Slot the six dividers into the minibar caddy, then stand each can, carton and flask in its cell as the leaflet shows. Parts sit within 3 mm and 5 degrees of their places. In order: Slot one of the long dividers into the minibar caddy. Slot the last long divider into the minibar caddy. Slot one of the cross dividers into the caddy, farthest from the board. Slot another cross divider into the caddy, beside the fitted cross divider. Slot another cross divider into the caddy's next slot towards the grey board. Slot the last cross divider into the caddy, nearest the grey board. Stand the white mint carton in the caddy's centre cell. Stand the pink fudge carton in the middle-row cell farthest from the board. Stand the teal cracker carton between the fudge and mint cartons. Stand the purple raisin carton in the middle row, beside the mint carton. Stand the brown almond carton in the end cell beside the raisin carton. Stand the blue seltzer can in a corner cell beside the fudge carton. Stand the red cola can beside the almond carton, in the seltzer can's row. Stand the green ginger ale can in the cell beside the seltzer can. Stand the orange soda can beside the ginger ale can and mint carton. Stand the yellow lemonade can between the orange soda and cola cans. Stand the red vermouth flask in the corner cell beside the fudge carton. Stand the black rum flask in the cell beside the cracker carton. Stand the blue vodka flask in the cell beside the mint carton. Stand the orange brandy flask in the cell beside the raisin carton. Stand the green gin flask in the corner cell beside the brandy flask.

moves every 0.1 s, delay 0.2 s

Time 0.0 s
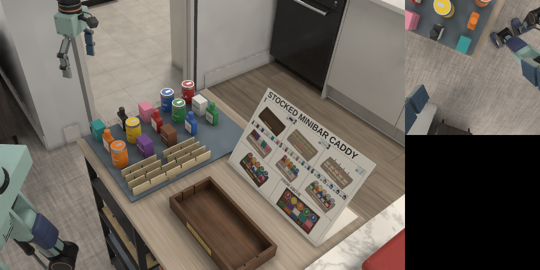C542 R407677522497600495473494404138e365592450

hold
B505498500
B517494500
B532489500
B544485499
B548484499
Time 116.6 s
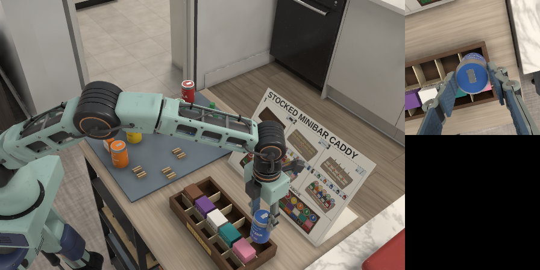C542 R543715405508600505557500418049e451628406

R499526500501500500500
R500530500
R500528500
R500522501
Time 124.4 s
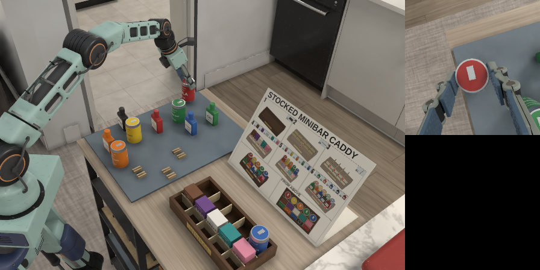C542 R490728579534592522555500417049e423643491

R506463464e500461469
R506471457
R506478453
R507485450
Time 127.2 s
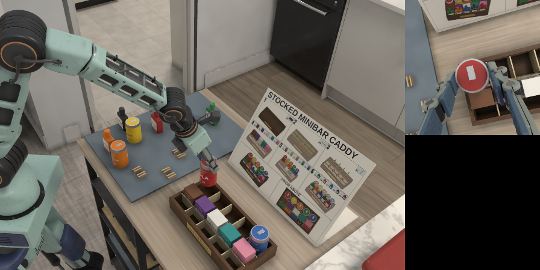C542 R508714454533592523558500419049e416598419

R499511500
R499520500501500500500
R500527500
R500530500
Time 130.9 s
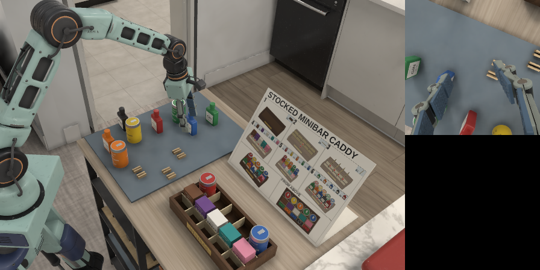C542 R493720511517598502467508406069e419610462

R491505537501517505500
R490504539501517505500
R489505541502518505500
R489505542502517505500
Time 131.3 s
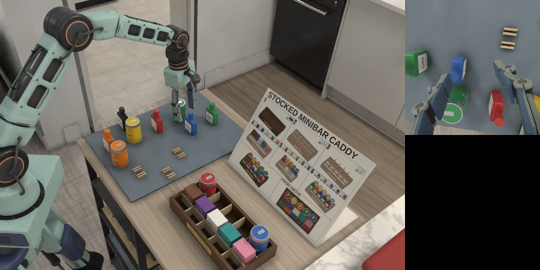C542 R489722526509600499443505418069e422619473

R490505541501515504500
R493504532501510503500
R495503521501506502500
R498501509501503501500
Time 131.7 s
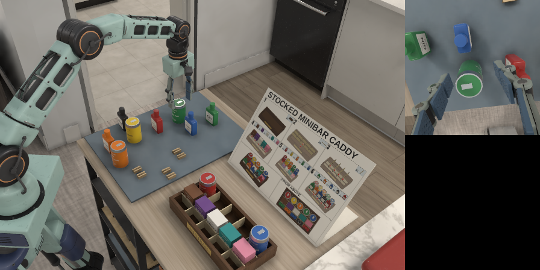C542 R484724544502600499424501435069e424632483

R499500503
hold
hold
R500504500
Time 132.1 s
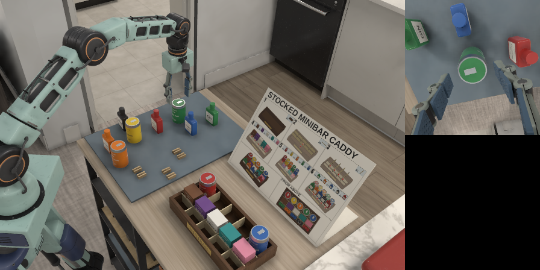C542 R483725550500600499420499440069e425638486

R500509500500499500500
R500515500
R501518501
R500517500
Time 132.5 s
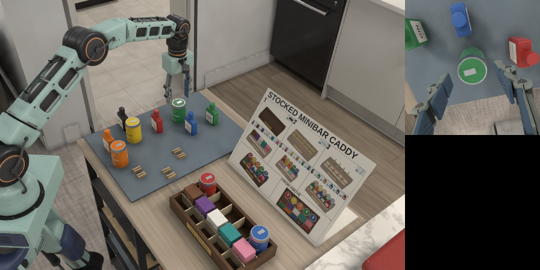C542 R483727550500600500420500440069e425638486

R500512500
R500506500
hold
hold
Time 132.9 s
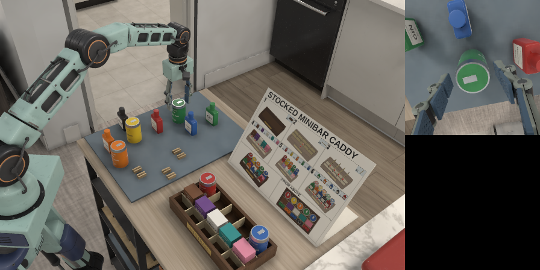C542 R483733550500600500421500439069e426640487

hold
R500499500500499500473
hold
R500500500
hold
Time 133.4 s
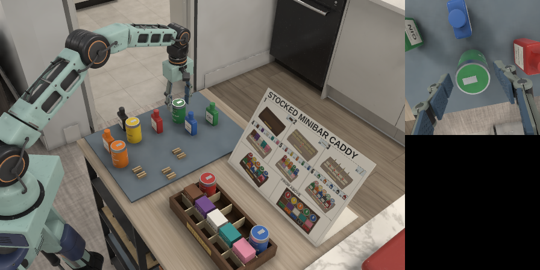C542 R483734550500600500421500439069e426640487

hold
hold
R500495500
R500486500500500500490
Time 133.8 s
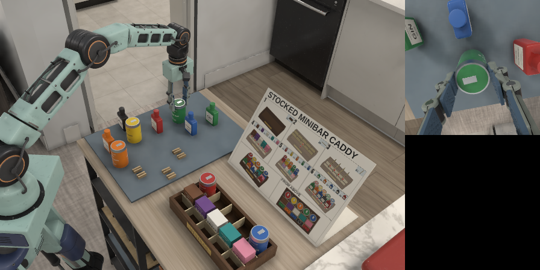C542 R483734550500600500421500439049e426640487

R500472500
R500457500
R502448496
R505448487500501500500
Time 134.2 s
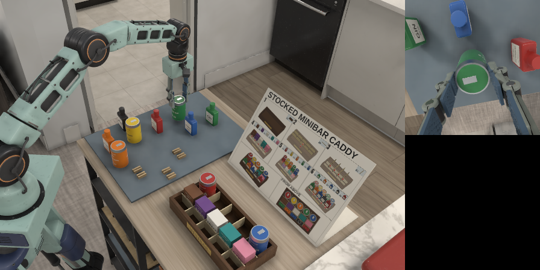C542 R483728550500600500421500439049e425638486

R510456475
R515468462
R519480452
R520491448
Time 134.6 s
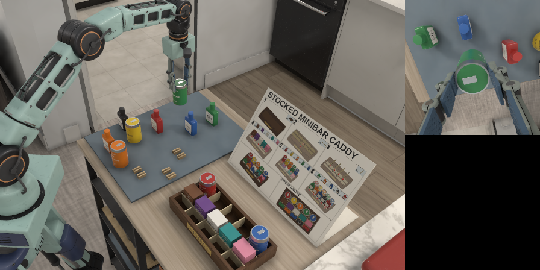C542 R485707545500600500421500439049e424630481

R520498446
R521501446499501500500
R521502447
R521503447
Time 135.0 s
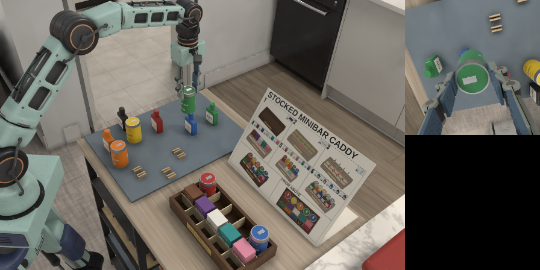C542 R493702523500600500420500439049e425619469

R520503447
R521503447499501500500
R521503447
R521503447500501500500
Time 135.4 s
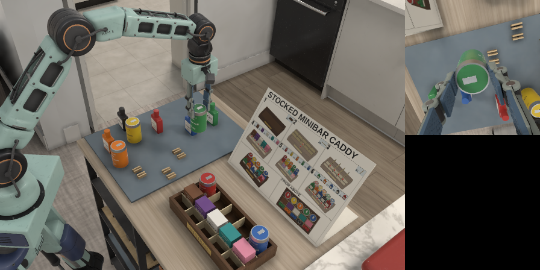C542 R503703500500600500420500440049e427614459

R520503448500501500500
R520503446
R521502447499501500500
R521502447
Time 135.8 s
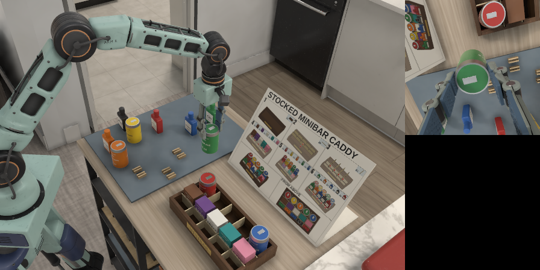C542 R512705477500600500419500441049e431612450

R521503447
R520504447500501500500
R521503447
R520502448
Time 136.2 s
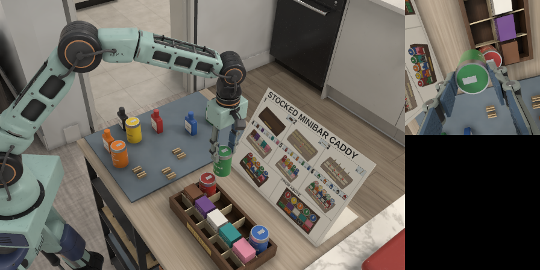C542 R520706454499600500419499442049e437614442

R520502449
R519503451
R517502459499501499500
R511501472
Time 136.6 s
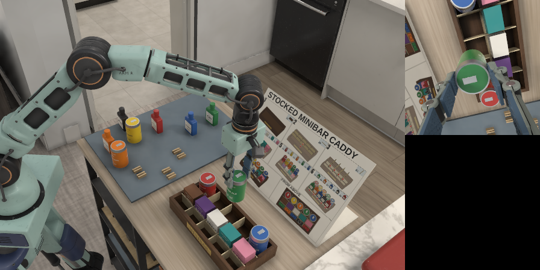C542 R529707431499600500418499443049e444619433

R506500486
R502500495
R500500499
hold
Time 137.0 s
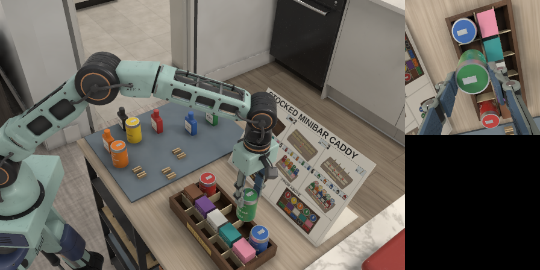C542 R535708418499600500418499443049e448623427

hold
R500504500
R500511500
R500519501501499500500
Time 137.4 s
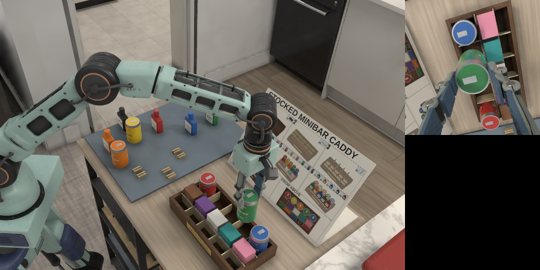C542 R535709418500600499418499443049e448623427

R500525501
R500529500
R500531500
R499530500
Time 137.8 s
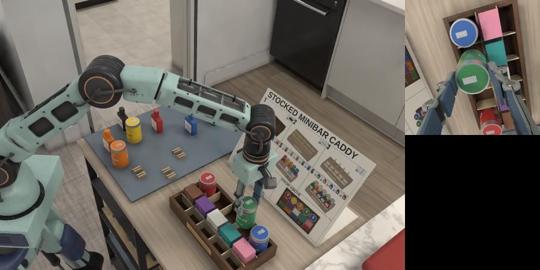C542 R535718418500600500418500442049e450625427

R499527500
R500520500
R500514500
R500506500
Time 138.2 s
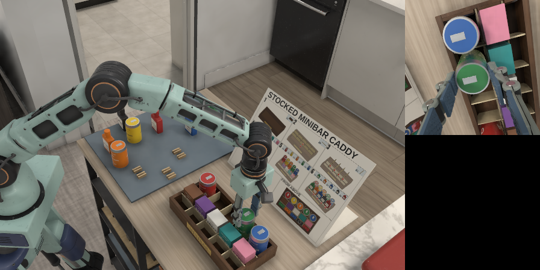C542 R534730418499600500418500442049e453628427

hold
hold
R500501500500500500520
hold
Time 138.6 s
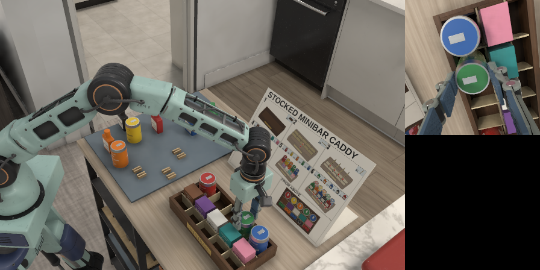C542 R535733418500600500418500443049e453630427

hold
hold
hold
hold
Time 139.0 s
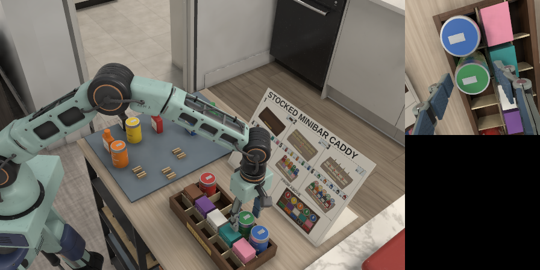C542 R535733418500600500418500443069e453630427

R500496500
R499489500
R495478503
R489468508
R479467516
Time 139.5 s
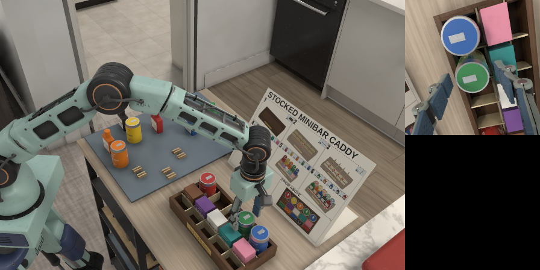C542 R534731418500600500418500443069e453629427

R468474523
R460484529
R457493532
R456499532
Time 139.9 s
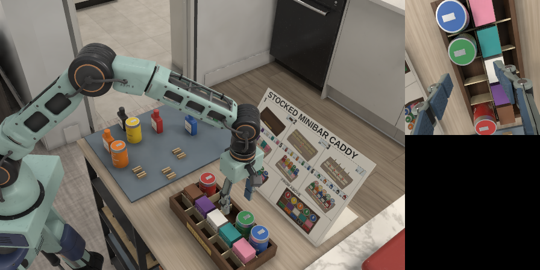C542 R526719424500600500418501443069e443617430

R456502532
R456504532500499501500
R456505532
R456505532
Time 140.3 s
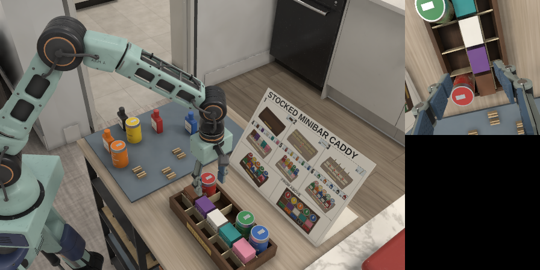C542 R507717438501600500418501443069e428606435

R457504531
R458504531
R457504532
R456504532500499501500
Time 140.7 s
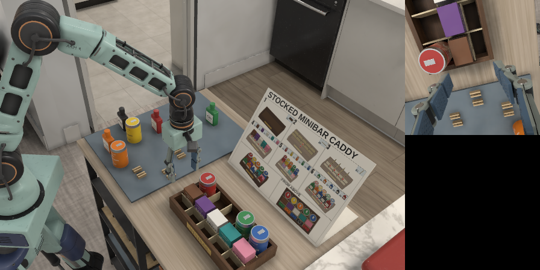C542 R488719452501600500419501442069e416599438

R455505533
R456505532
R456504532
R457504532
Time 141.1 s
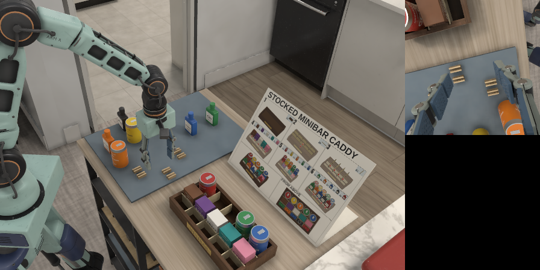C542 R469721466501600500419500441069e406595439

R456505532
R458505531
R461503529
R468503523
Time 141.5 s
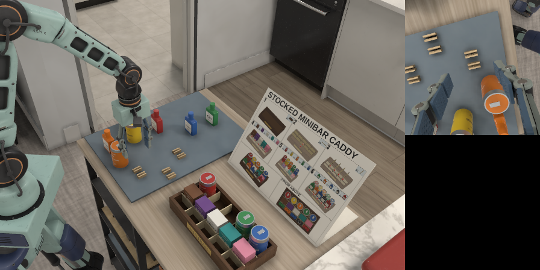C542 R450723480500600499419500441069e398594440

R477502517501499501500
R487502509
hold
R499500501
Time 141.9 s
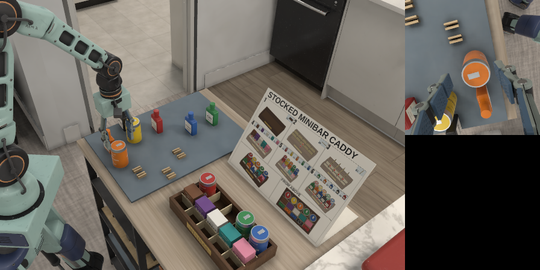C542 R436724490500600500419500441069e394593442

hold
hold
R500504500500499500500
R500509500
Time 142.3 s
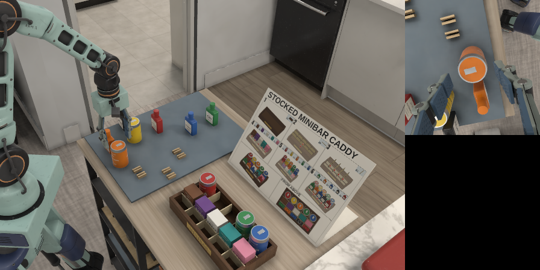C542 R435725491500600500419500441069e394593442

R500515500
R500519500500499500500
R500517500
R501511501
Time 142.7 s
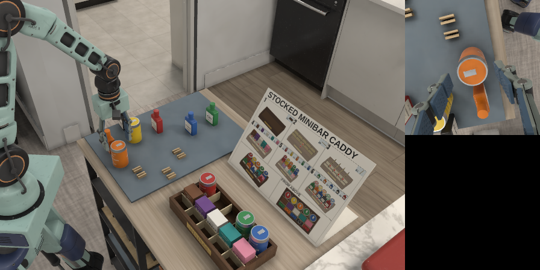C542 R435728491500600500420500440069e396594444

R500505500
hold
R500500500
hold
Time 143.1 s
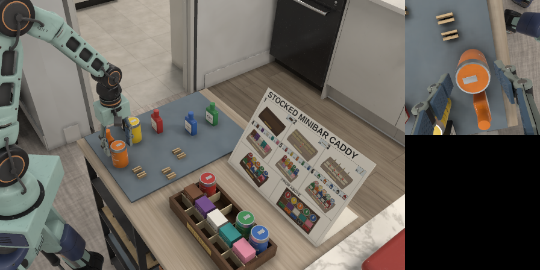C542 R435734491500600500421500439069e398596448

R500500500500500500473
hold
hold
hold
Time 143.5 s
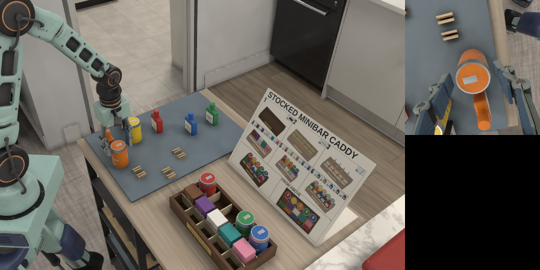C542 R435734491500600500420500439061e398596448

hold
hold
R501499500
R502492499500500500490
R505483497
